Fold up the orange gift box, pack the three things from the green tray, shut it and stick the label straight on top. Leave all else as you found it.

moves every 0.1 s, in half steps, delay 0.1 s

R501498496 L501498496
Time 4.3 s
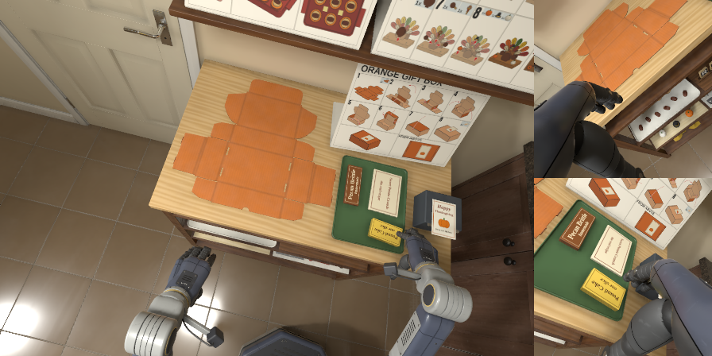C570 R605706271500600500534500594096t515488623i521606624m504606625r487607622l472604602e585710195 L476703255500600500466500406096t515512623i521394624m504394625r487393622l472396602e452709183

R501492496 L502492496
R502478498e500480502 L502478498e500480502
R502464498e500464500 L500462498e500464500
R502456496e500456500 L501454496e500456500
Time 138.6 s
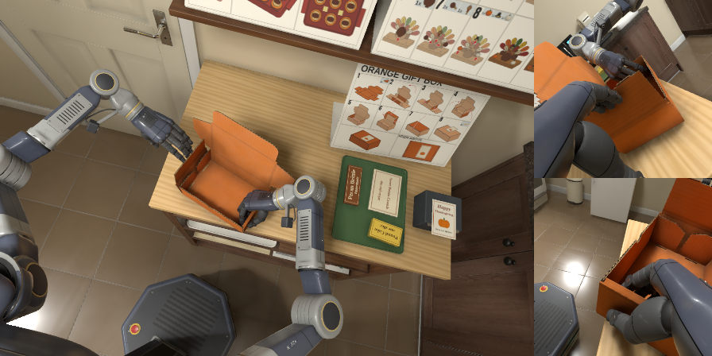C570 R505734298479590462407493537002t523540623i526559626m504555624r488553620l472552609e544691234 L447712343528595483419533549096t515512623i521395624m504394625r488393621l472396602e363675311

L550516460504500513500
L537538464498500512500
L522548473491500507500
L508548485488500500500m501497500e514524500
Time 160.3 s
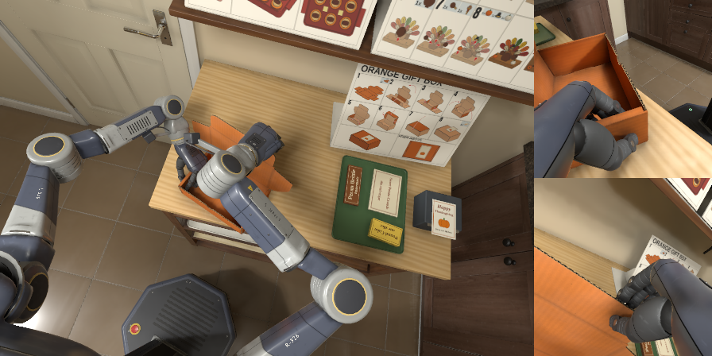C570 R508675332514597521553474581004t515537625i521557626m504556626r487558622l472561609e544647247 L457734327478587456417507555004t521462622i525444627m504442623r487444621l472413610e391676319

Rt500509497m501497499r500492500l500492500
Rt502522491i499491496m501495497l501495500
Rt504534483i498486493m501492495r501495498l501498499
Rt504536481i498486493r501493497l502497499
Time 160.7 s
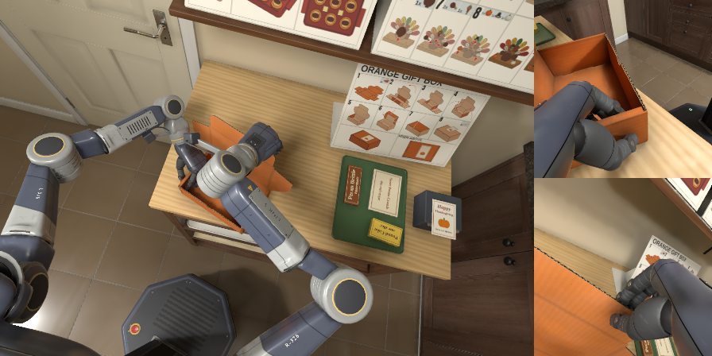C570 R508674332514597521553475581000t515538625i521552625m504553626r487553623l471555610e544647247 L457734327478587456417507555004t521462622i525444627m504442623r487444621l472413610e391676319

hold
Rl502497499
Rt505534482l503496499
Ri502485493r502492496 Lt502477489i495522490m500502499r501505498
hold
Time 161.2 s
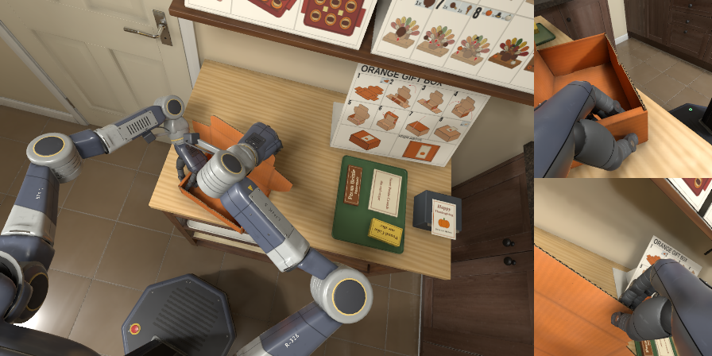C570 R508675332514597521553475581000t515540625i518552624m504553625r486553623l471555610e544647247 L457734327478587456417507555004t521462622i524444627m504442623r487444621l472413610e391676319

hold
R500498498i499486493l501496499
hold
R500498498
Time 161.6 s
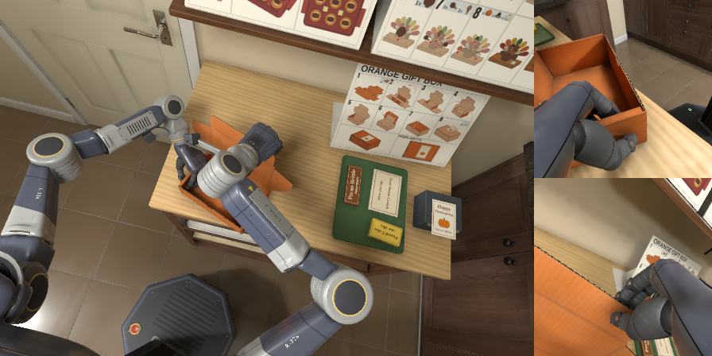C570 R508675332514597521553475581000t516540625i523552625m504553625r487553622l472555610e544647247 L457734327478587456417507555003t520461622i519443627m504442623r488444621l472413610e391676319

Ri496487494l502496499
hold
R500498498504502499500
R497500492513502492500
R494500487524502485500
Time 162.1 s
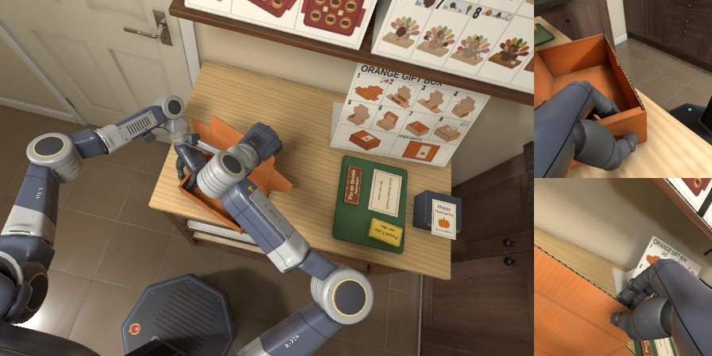C570 R508675332515597521552474581000t516540625i520552625m504553625r487553622l472555610e544647246 L457734327478587456417507556003t520461622i519443627m504442623r488443621l472413610e391676319

R490502483531502482500
R492504483533504482500
R494506487531504480500t503534483m500493497r502492496l503494498e500504502
R497510492531502480500e498506504
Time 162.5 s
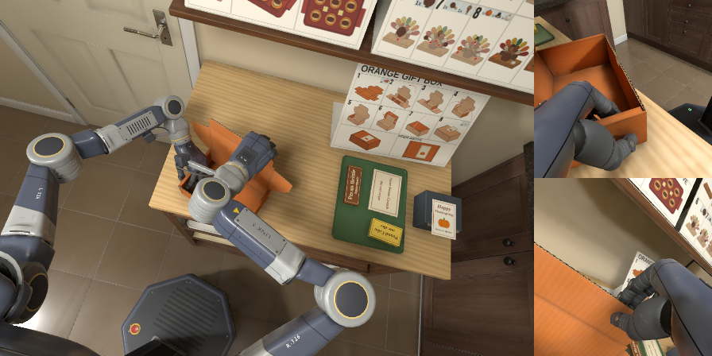C570 R507675329527587541547451573000t516540625i520553625m504553625r486553623l471556611e546648245 L457734327478587456417507556003t520461622i519443627m504442623r488443621l472413610e391676319

R501520496533502480500e493516509
R502534500531502482500l506494497e494526511 Lt501478490
R502552500522502487500e490534515
R500564498513502494500e492536513
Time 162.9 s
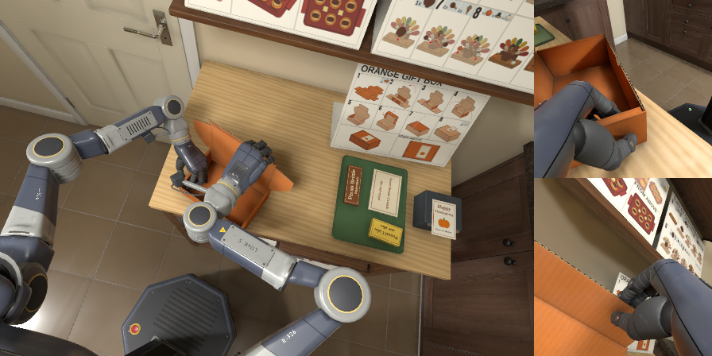C570 R507676329540570560537428559000t515541624i520554625m503554626r487555623l469555610e545650246 L456733327478587456417507556003t519461622i519443627m504442623r488443621l472413610e391676319

R500548498506502499500t503531484i499484493r502490495l507499499
Rr501492496l504501500
Ri500485493r501494497l498503501
hold
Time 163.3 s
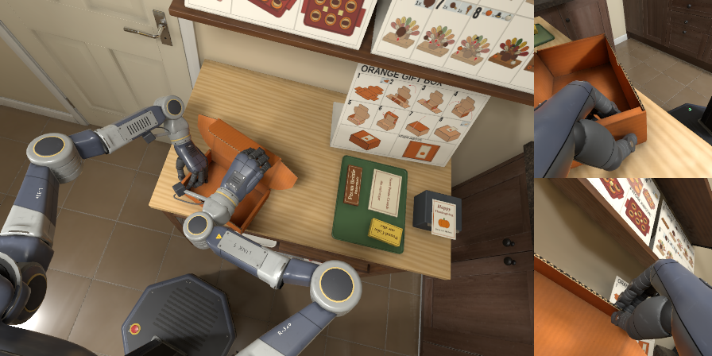C570 R506683329543563564534423553000t515541624i518553625m503554625r487552622l476552608e544654248 L456733327478587456417507556003t519461622i519443627m504442623r488443621l472413610e391675319

hold
R502504500t501517493i501492497m501496498r501497499l501500500
R504496501t499500500i499500500m500499500r499500500l502499500
R504492501t500499500i499502500m500501500r500501500l502501500
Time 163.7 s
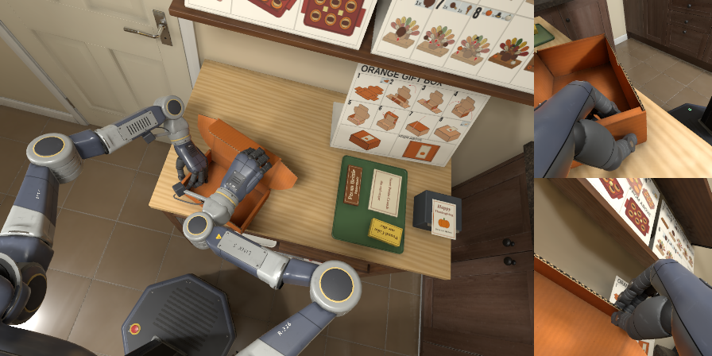C570 R506683329543563564535423553000t515541625i519553625m504554625r487553622l473554609e544654248 L457733327478587456417507556003t519461622i519443627m504442623r488443621l472413610e391675319

R502490500t500498500i499503500m500503500r500503500l501503500
R502488500t500497499i499504500m500504500r500504500l500504500
R500484498t500492499i500508500m500508500r500505500l500507500
R499484496t500483499i501516501m500515500r500515500l498514500
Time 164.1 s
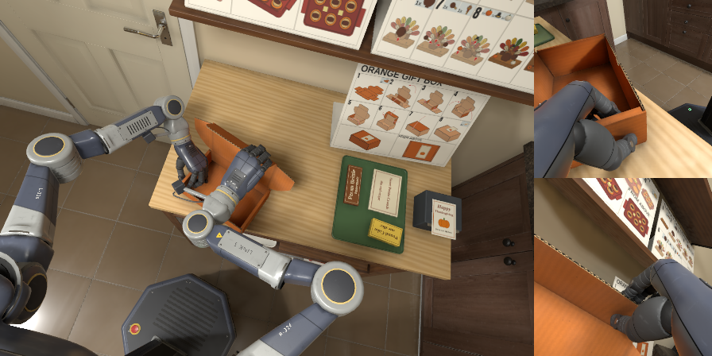C570 R507680329543564564535423554004t515537625i518556625m504556625r487556622l475557609e544653247 L457733327478587456417507556003t519461622i519443627m504442623r488443621l472413610e391675319

R497482494t500473499i502519501m500519500r501519500l499519501
R495478491i502521500m500520500r501521500l498522500e500482498
R492472487t500488500i501512500r500514500
R486464480t500497501i501506500r500508500l499508499
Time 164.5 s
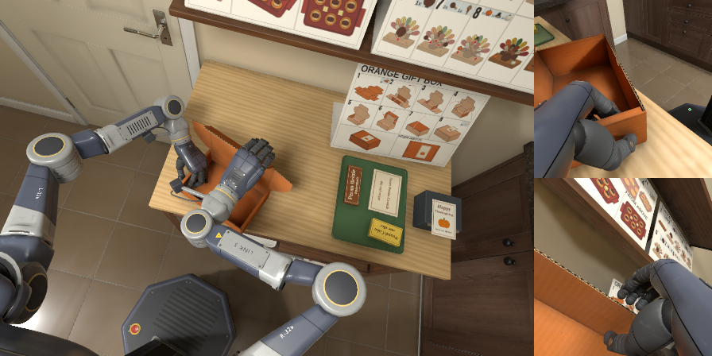C570 R506676328543564563536424554051t515512624i520578626m504578625r488576622l473578610e544651247 L457734327478587456417507556003t519461622i519443627m504442623r488443621l472413610e391676319

R485460476t500500501
R487462472
R492464465498498502500t500501500e508480487
R506472440491496505500e527478463
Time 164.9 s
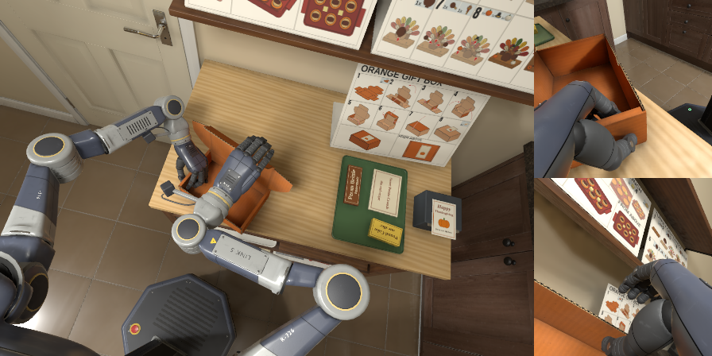C570 R503668323542565564536424554060t515509625i521584626m503584625r488584622l472586609e544647247 L457733327478587456417507556003t519461622i519443627m504442623r488443621l472413610e391676319

R519480418485492510500e542486437
R530492407480490512500e555498414
R537504404476488511500e556512398
R540520410474486513500e556526378
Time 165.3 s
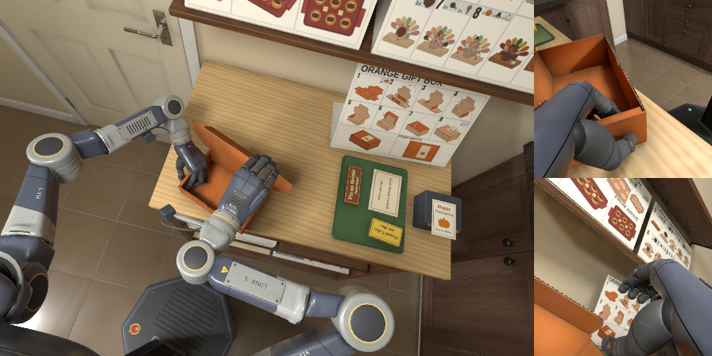C570 R506664307535573559537432563059t515510625i521584626m504584625r488584622l472586609e553644234 L457733327478587456417507556004t519461622i519443627m504442623r488443621l472413610e391676319

R543534417472484513500e548540361 Lr500504498
R546546425470482510500e533554351
R547554433470482510500e516558347
R546558437472482511500e495558350
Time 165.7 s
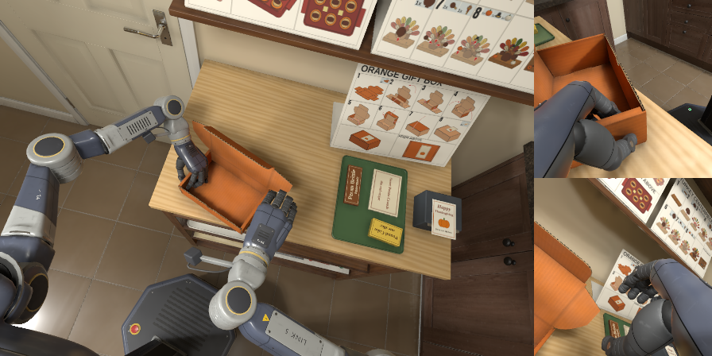C570 R516672288522587545533450580059t515510625i521584626m504584625r488584622l472586609e563652204 L457733327478587456417507556004t519461622i519443627m504442623r487443621l472413610e391676319

R546558437472482511500e478554356
R546558437470480510500
R546558439473480509500
R539550447477484507500
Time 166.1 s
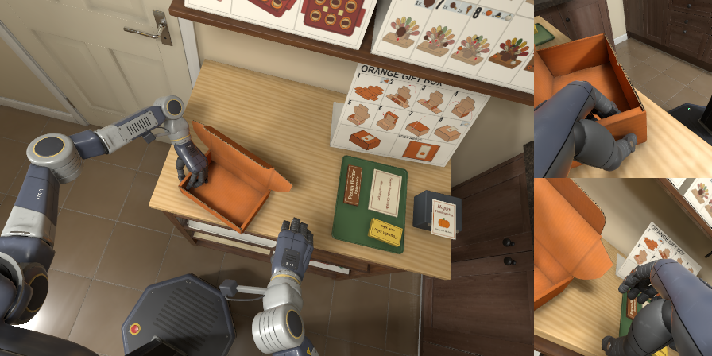C570 R526685273509596527523472593059t515510625i521584626m504584625r488584622l472586609e559664172 L457733327478587456417507555004t519461622i519443627m504442623r487443621l472413610e391676319

R530540457481488508500
R517522476487492504500
R505506493 Lr500503499
hold
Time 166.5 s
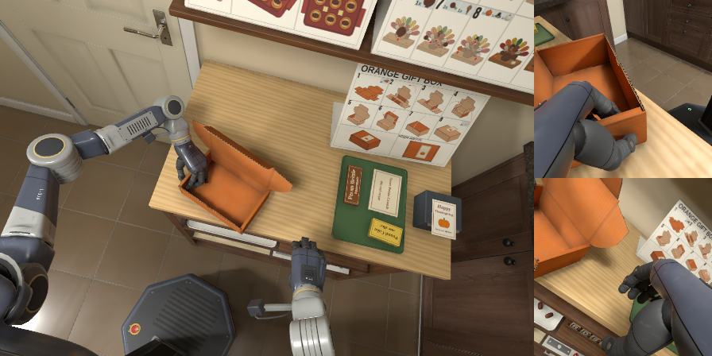C570 R532694263502599514515486598059t515510625i521584626m504584625r488584622l472586609e552669159 L457733327478587456417507555004t519461622i519443627m504442623r487443621l472413610e391676319

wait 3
R498500500
hold
hold
R498500500 L522506505506494499500
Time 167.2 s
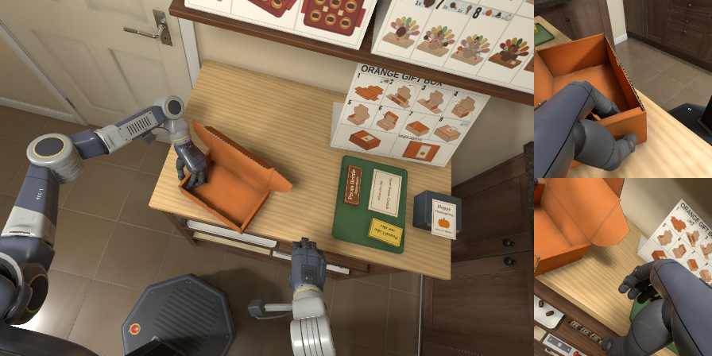C570 R532694263502599514515486598059t515510625i521584626m504584625r488584622l472586609e553669160 L457733327478587456417507556004t519461622i519443627m504442623r487443621l472413610e391676319

L543504512511488495500
L551502515511486495500
L547502514511488495500
L529502508506492497500
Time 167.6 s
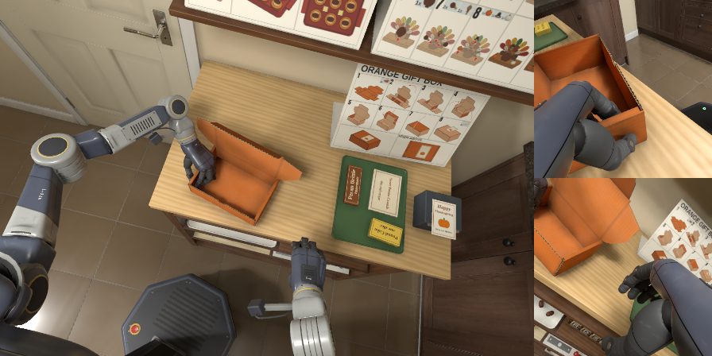C570 R532694264502599514515486598059t515510625i521584626m504584625r488584622l472586609e553669160 L464733329483590459414507550004t519461622i518443627m504442623r487444621l472413610e394676319

hold
hold
L498502500502500500500
hold
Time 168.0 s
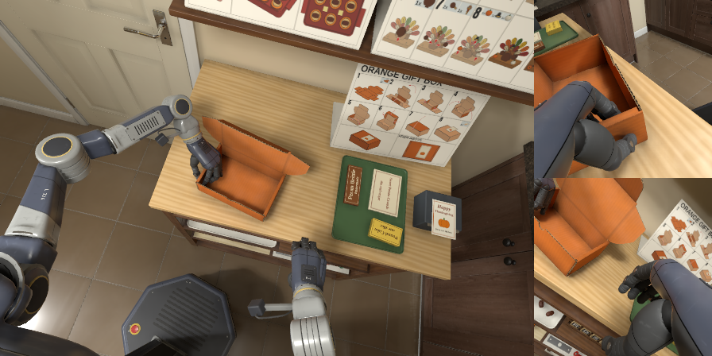C570 R532694264502599514515486598059t515510625i521584626m504584625r488584622l472586609e553669160 L468733330486591461412507547004t519461622i518443627m504442623r487444621l472413610e396676319

B501494503
B503484509
B506472515
B508462520
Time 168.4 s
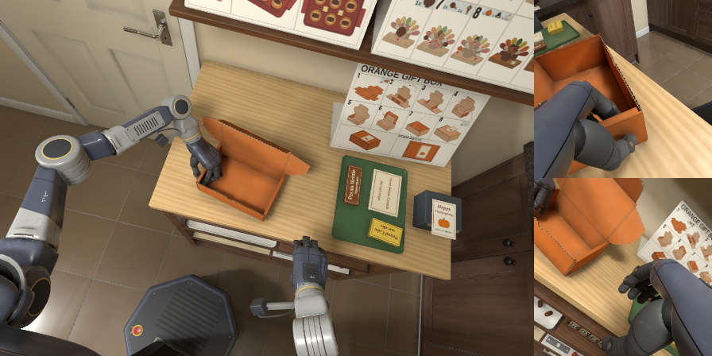C570 R534694264502599513513486598059t515510625i521584626m504584625r488584622l472586609e556669160 L469733330487591460411507546004t519461622i518443627m504442623r487444621l472413610e397676318

B509454524
B511448528
B512443531
L498504498 B513441532
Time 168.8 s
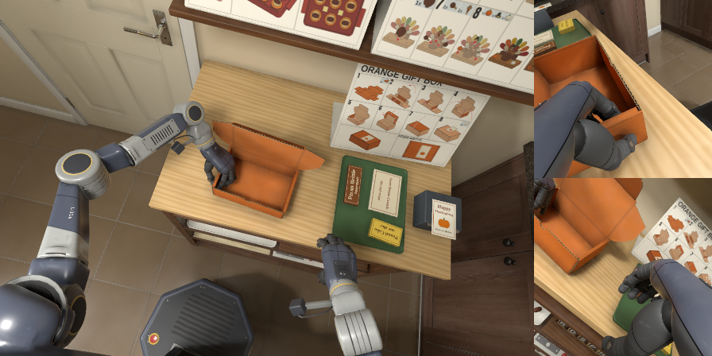C570 R552694266501599514505486599059t515510625i521584626m504584625r488584622l472586609e578669164 L481733327489591460408506539004t519461622i518443627m504442623r487444621l472413610e409676309

Lt501480492i501522491m500501500r500501500 B513442532
Lt501479490i501523490 B512444531
Lt501477489i500522490 B511448529
Li498519492m500501499r500502499 B509454525
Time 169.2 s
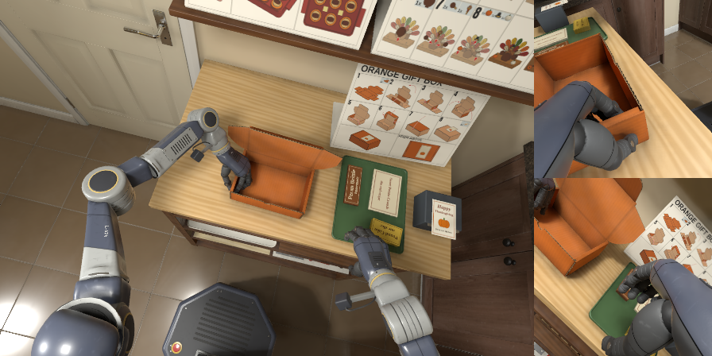C570 R571694271499599514496486599059t515510625i521584626m504584625r488584622l472586609e607669172 L495733324493591459405506529004t520462622i522443627m504442623r487444621l472413610e424676300

Lt500477489i499520491r500503499 B507462520
B505472515
Li497519492r500502499 B504484509
B502494504
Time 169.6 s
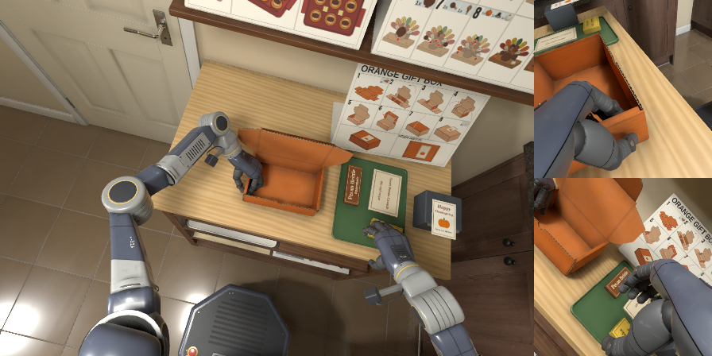C570 R582694274498599514490486599059t515510625i521584626m504584625r488584622l472586609e626669179 L503733323495591459403506524004t520461622i523443627m504442623r487444621l472413610e434676294

hold
Li499522491
Lt500477489i499525490m500504499
Li498524490
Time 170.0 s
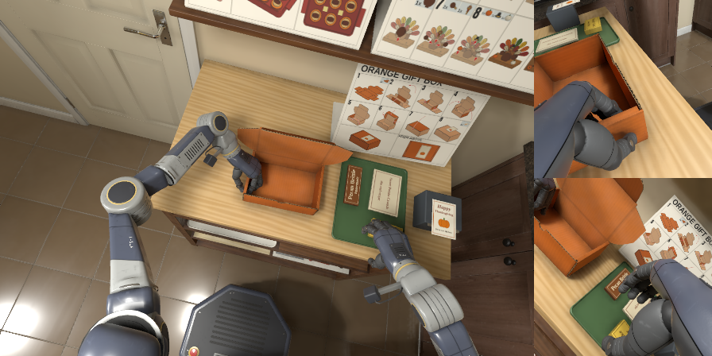C570 R581694275499599514489486598059t515510625i521584626m504584625r488584622l472586609e628669180 L502733323496591459403507524004t520460621i522442627m504442623r486443621l472413610e435676294

Li497522491
Li497520492
Li495517494
Li493514495m500502499
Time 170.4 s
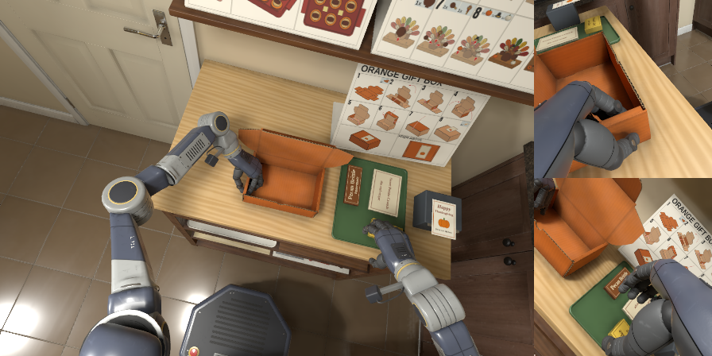C570 R582694275498599514490486599059t515510625i521584626m504584625r488584622l472586609e628669179 L503734324496591459403506523003t523462622i528444627m504443623r487444621l472413610e435676294

Li494516494
L500500498i496520492
L500500500
Rt500497500i501504500m501502500r500498499 Li495519493
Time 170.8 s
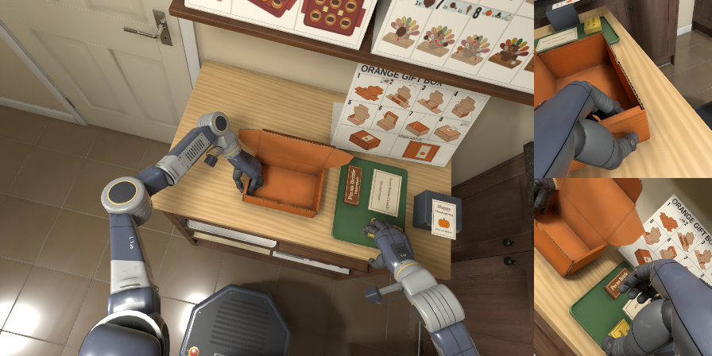C570 R582694275499599514490486599059t515510625i521584626m504584625r488584622l472586609e628669179 L503734323496591459403506523004t522461622i526443627m503442623r486443621l472413610e435676294

Rt500490501i501511501m501508501r500483494l501491501 Lt497476489i494516494r501503499
Rt500483500i502514501m502515501r501464478l504471494
Rt500483498i502512499m502518500r502461455l506456473 Li495519493
Rt501489498i502510498m502514499r502477454l505466454
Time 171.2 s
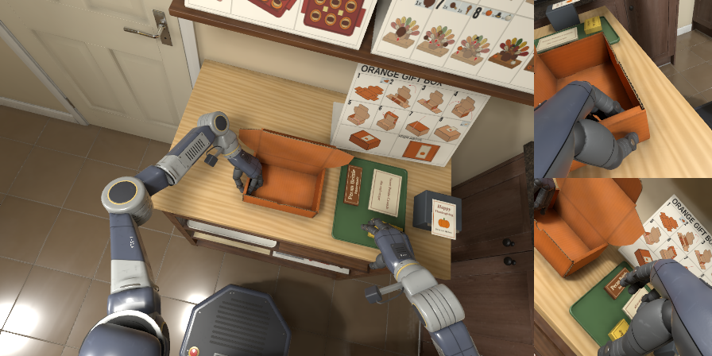C570 R582694275499599514490486599087t515495625i523598627m505596627r488554606l476563606e628669179 L503733323496591459403506524004t522461622i525442628m503442623r487443621l472413610e435676294

Ri501506498m501507499l502486464
Rl501499482
Rl501500496
R504504501500502500500t499504501i500496500m500495500r500500499l500501496 Lt497483493i496513496r500503499
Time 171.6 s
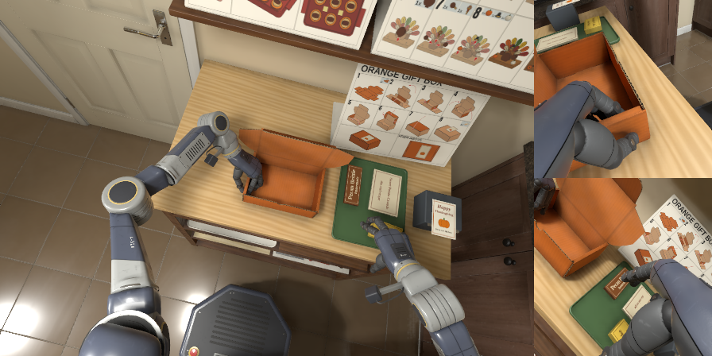C570 R582694275499599514490486599096t516488623i524603625m507606625r490540567l479538563e628669179 L503733323496591459403506524004t522461622i525443628m503442623r487443621l472413610e435676294

R521522511498508500500t499513501i500489500m500488500 L498498498t499495498i499504499m500501500r500501500l500499500
R540542521496516501500t500515501m500488500 L498496498t500501500i500499500m500499500r500499500
R555556529494522501500t500511500i500494499m500489500 Lt500502500i501498500m500498500r500498500l500498499
R564564535492526499500i500498499m500495500 L498494498500498500500t500503500i501497500m500496500r500496500l500497499
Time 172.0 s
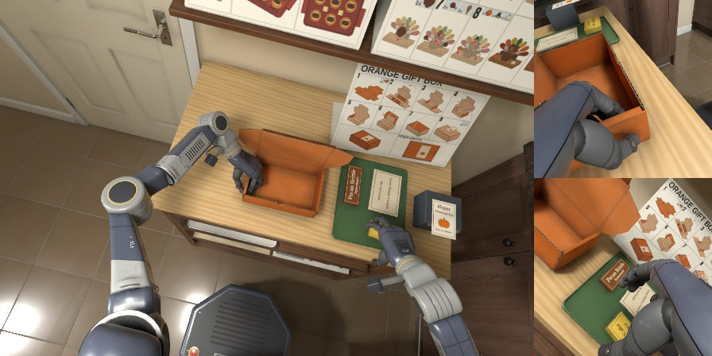C570 R588701278499599511498489599076t515502625i524592626m506594625r490540566l478539560e627671180 L503733323496591459403506524007t522463622i525441628m503441623r487442622l471412610e435676294

R566568537492526499500t500502500i500499500m500499500e501524526 L499478494502494500500t499504500i500495499m500495500r500496500l500495498
R566570535494526501500t500507500i500496500m500498500r500501499l501500498e499524524 L497458494504490501500t497515501i499483498m500486501r499486500l500491497
R568570535494528499500t500499500i500498500r500501500l501500499e500522528 L497442494512488500500t495523502i497479498m500484502r499482500l499488495
R566566535494526499500t500498500i500499500m500499500 L495434493520488499500t495517502m501485502r500485500l500491496
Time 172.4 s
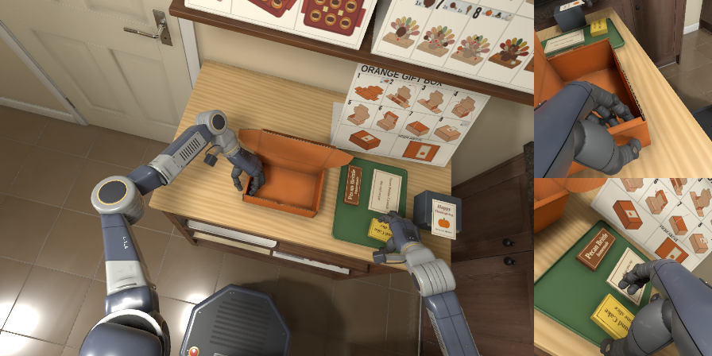C570 R603717287500600505518495598066t515508624i524589625m506590625r490540566l479539559e627677184 L503727323497592461402505518029t520474623i525429626m503430624r486431622l471404607e431673293

R557556530494522499500 L486438496525486495500i497494499m501493500r501491500l501494497
R544544522496518499500 L476448497525482491500m501497500l502499499e428478466
R523524513498510500500 L464462495520476486500t499501500l501501501e419490453
L454474494516474482500l501503502e422506446
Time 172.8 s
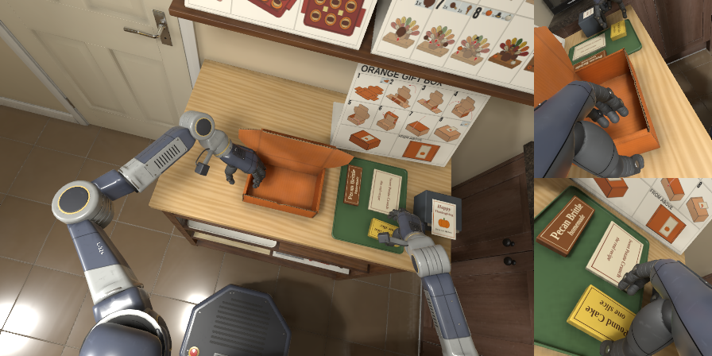C570 R615729293500600500533500594069t515505624i524589625m506589625r490541566l479540559e627682191 L499715323505598479400507507052t516487625i522419625m504419625r487419622l472397603e417667288

L450480494514472482500l500504502
L452480494512472481500l500505502
L454482494512474481500l500504502
L454482494514474482500l500504502
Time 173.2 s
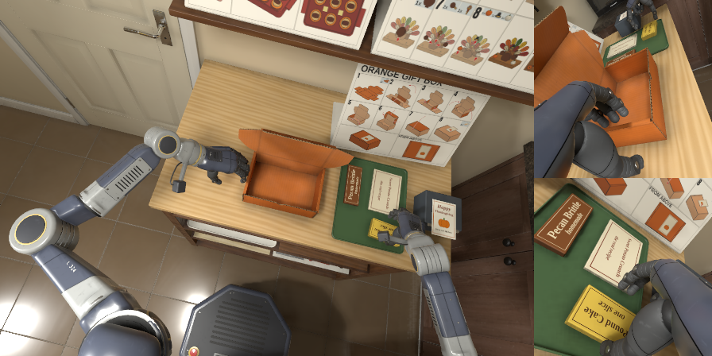C570 R615729293500600500533500594069t515505624i524589625m506589625r490541566l479539559e627682191 L490710323522597493403521487053t515487625i521419625m504419625r487419622l472403606e400670274

L452482494514472482500l500504502e453524423
L452482494514472484500l501506502e461522424
L457482492512474483500l501506502e469526425
L463484493510478485500l500505501
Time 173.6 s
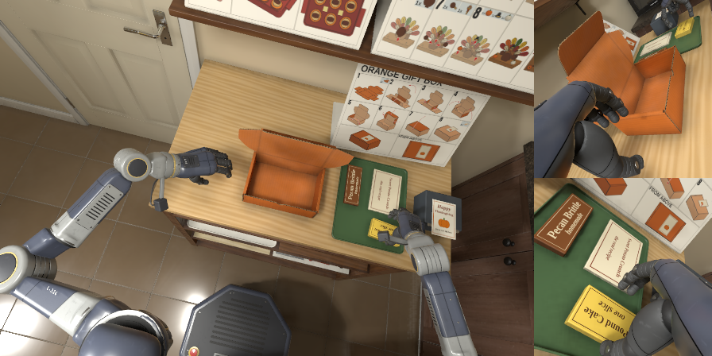C570 R615729293500600500533500594069t515505624i524589625m506589625r490541566l479540559e627682191 L480706322535593510412536470053t515487625i521419625m504419625r487419622l473409609e389675256

L478492497507488491500l500506500
Ll499503500
L502500498500500500500l500503500
Ll500501500
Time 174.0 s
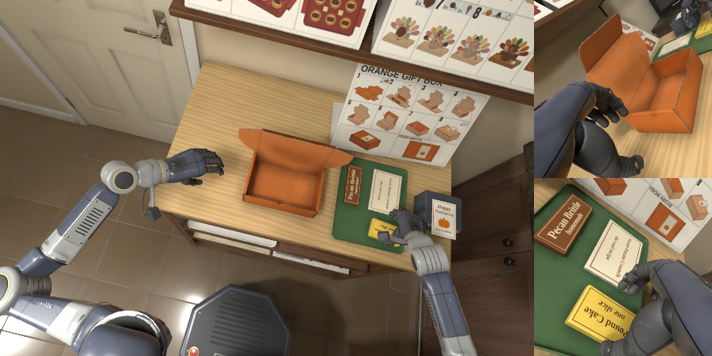C570 R615729293500600500533500594069t515505624i524589625m506589625r490541566l479540559e627682192 L476704322539590517417543465053t515487625i521419625m504419625r487419622l472415609e386680247

hold
hold
L498498498
L496500498
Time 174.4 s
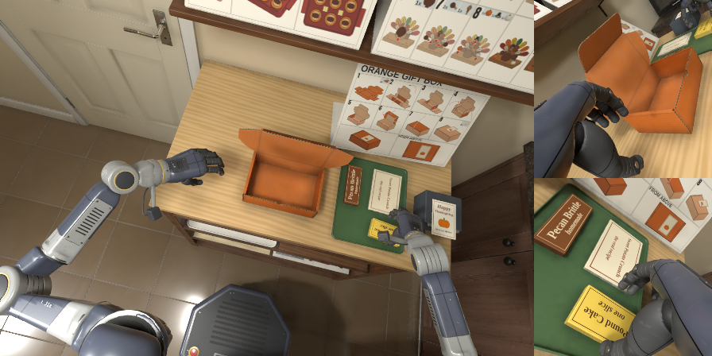C570 R615729293500600500533500594069t515505624i524589625m506589625r490541566l479540559e627682192 L476704322539590517417543465053t515487625i521419625m504419625r487419622l472416609e386679247

R500498498
hold
hold
R498500498
R494514497
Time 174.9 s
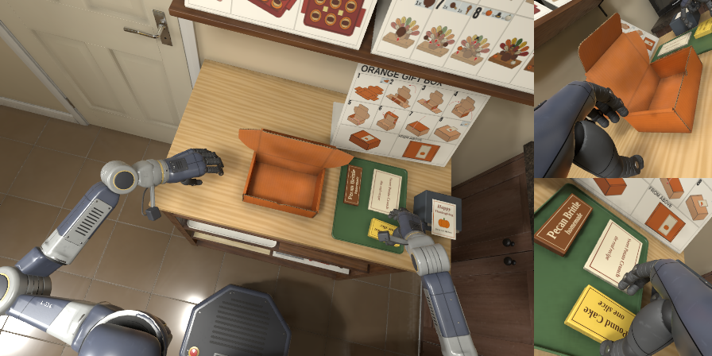C570 R615729293500600500533500594069t515505624i524589625m506589625r490541566l479540559e627682191 L476704322539590517417543465053t515487625i521419625m504419625r487419622l472416609e386680246

R492528499
R494530501
R496524499
R498522498
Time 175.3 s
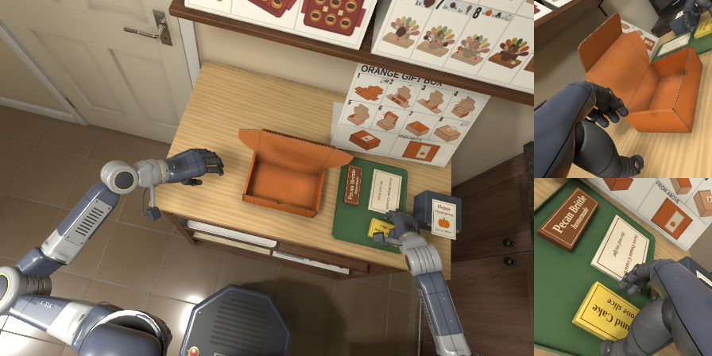C570 R614734293500600500533500594069t515505624i524589625m506589625r490541566l479540559e626685192 L476704322539590517417543465053t515487625i521419625m504419625r487419622l472416609e386680247

R500520498
R500512498
hold
hold
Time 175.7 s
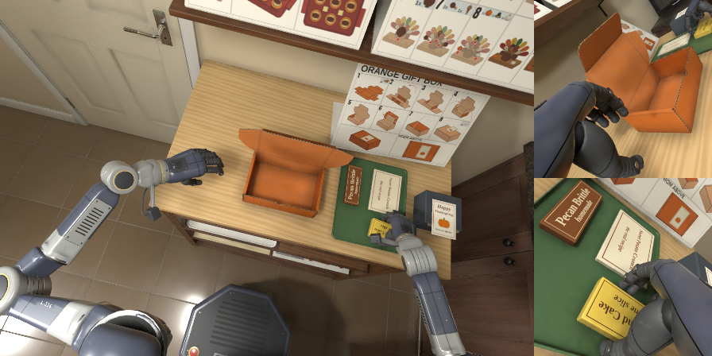C570 R614738293500600500533500594069t515505624i524589625m506589625r490541566l479540559e625687191 L476704322539590517417543465053t515487625i521419625m504419625r487419622l472416609e386680246

hold
Rt500505500i500495500m500495500
hold
Rt500505500i500495500m500495500
Rt500504500i500495500m500495500
Rt500504500i500495500m500495500
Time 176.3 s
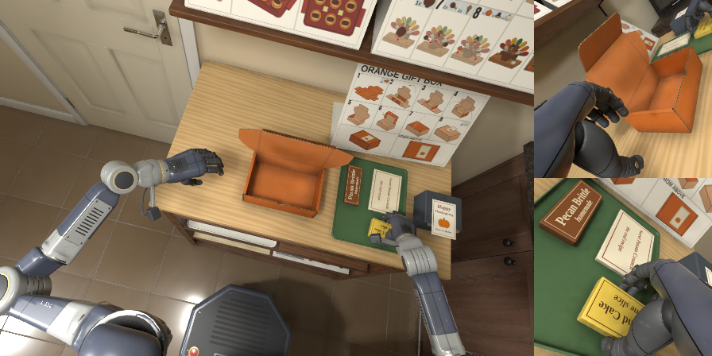C570 R614738293500600500533500594060t515509624i524584625m506584626r490541566l479540559e625687191 L476704322539590517417543465053t515487625i521419625m504419625r487419622l472416609e386680247

Rt500499500i500501500m500495500
Rt500504500i500499500m500499500r500500499
Rt500511500i500497500m500497499r500500497l500500498
Rt501516499i500494500m500495499
Rt501513499r500500497l501500497
